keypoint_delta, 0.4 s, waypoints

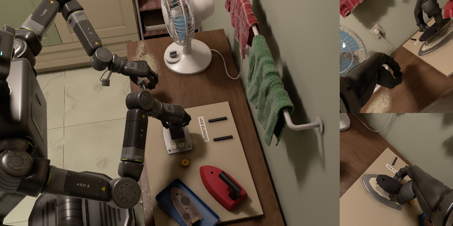R -61 1265 843, 4 100 -1, 98 -4 19, 45, tips 15 16 124, 24 76 125, 7 77 126, -10 43 56, -22 42 51. L -164 1271 1038, 37 93 -1, -93 37 4, 20, tips 15 -29 124, 23 -62 126, 6 -65 126, -10 -41 64, -21 -39 58. Camera 1343, -5 82 58, 100 6 0

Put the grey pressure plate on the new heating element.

R500521499515499503486501498t501514497i499493499m500492498r500500500l500500500 L500500500504498499496501500t500497499i500501500m500502499r500500500l500500500
